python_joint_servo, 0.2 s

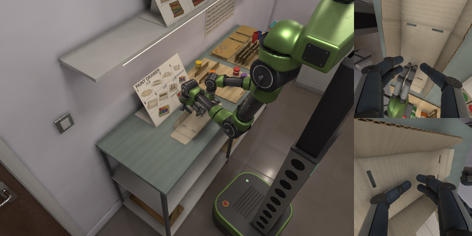R joints -22 19 59 0 -77 -78, 517 46 882, -10 63 -77, -14 75 64, 11, tips 0 -12 143, 12 15 147, -12 15 147. L joints -7 9 86 1 -72 -154, 520 120 947, -27 -26 -93, 92 21 -32, 34, tips 0 23 144, 12 -28 146, -12 -28 147. Torso joints 806. Base. Camera -199 918 2062, 50 -46 -74, -69 -72 -2
right.servo_j([-0.379, 0.330, 1.033, -0.006, -1.350, -1.361])
right.gripper.move(0.011)
right.move_thumb(0.000, -0.012, 0.143)
right.move_index(0.012, 0.015, 0.147)
right.move_middle(-0.012, 0.015, 0.147)
left.servo_j([-0.130, 0.154, 1.504, 0.015, -1.254, -2.687])
left.gripper.move(0.034)
left.move_thumb(0.000, 0.023, 0.144)
left.move_index(0.012, -0.028, 0.146)
left.move_middle(-0.012, -0.028, 0.147)
torso.move(0.806)
base.move(0.000, 0.000, 0.000)

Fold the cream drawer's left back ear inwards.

right.servo_j([-0.381, 0.338, 0.981, 0.000, -1.318, -1.361])
right.gripper.move(0.048)
right.move_thumb(0.000, -0.049, 0.149)
right.move_index(0.012, 0.016, 0.147)
right.move_middle(-0.012, 0.016, 0.147)
left.servo_j([-0.028, 0.174, 1.508, 0.040, -1.368, -2.435])
left.gripper.move(0.038)
left.move_thumb(0.000, 0.028, 0.145)
left.move_index(0.012, -0.027, 0.146)
left.move_middle(-0.012, -0.027, 0.147)
torso.move(0.805)
